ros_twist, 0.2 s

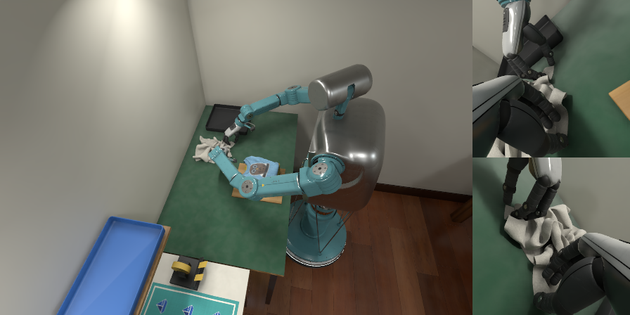R 599 -122 18, 2 2 -100, 78 63 2, 23, tips 15 28 124, 21 65 126, 4 66 126. L 585 25 19, 0 -2 -100, -33 95 -2, 19, tips 15 -30 125, 21 -64 125, 4 -64 125. Base. Camera 150 829 1195, 26 -57 -78, -93 -35 -5

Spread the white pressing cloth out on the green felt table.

right_twist: {linear: {x: -0.001, y: 0.001, z: -0.009}, angular: {x: 0.00, y: 0.00, z: 0.00}}
right_gripper: {position: 0.023}
right_thumb: {thumb_x: 0.000, thumb_y: 0.000, thumb_z: 0.000}
right_index: {index_x: 0.000, index_y: 0.000, index_z: 0.000}
right_middle: {middle_x: 0.000, middle_y: 0.000, middle_z: 0.000}
left_twist: {linear: {x: 0.000, y: 0.000, z: -0.012}, angular: {x: 0.00, y: 0.00, z: 0.00}}
left_gripper: {position: 0.019}
left_thumb: {thumb_x: 0.000, thumb_y: 0.000, thumb_z: 0.000}
left_index: {index_x: 0.000, index_y: 0.000, index_z: 0.000}
left_middle: {middle_x: 0.000, middle_y: 0.000, middle_z: 0.000}
cmd_vel: {linear: {x: 0.000, y: 0.000}, angular: {z: 0.00}}
